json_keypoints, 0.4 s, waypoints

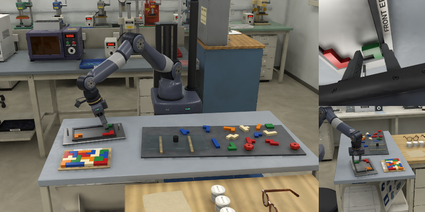R 474 -373 36, -4 31 -95, -99 -13 0, 40. Base. Camera 1923 -259 716, -92 9 -38, 10 99 0
{"arm": {"points": [478.7, -411.0, 150.2, 503.3, -369.5, 36.4, 444.2, -377.4, 36.4]}, "base": [0.0, 0.0, 0.000]}

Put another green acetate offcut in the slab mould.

{"arm": {"points": [479.4, -409.4, 162.5, 503.4, -367.6, 48.6, 444.4, -375.9, 48.7]}, "base": [-0.1, 0.2, 0.000]}
